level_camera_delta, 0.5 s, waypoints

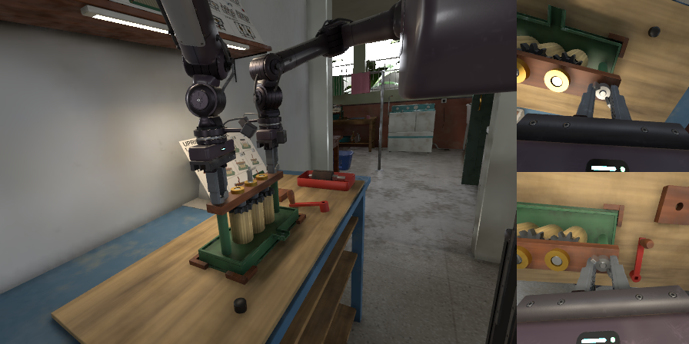R 28 192 745, 0 100 0, 38 0 92, 21. L -104 192 533, 0 100 0, -38 0 -92, 21. Base. Camera 376, -2 26 97, 100 8 0

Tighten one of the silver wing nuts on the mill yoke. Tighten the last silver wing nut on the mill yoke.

R500500500500504500529 L500500500500505500525 B500500500
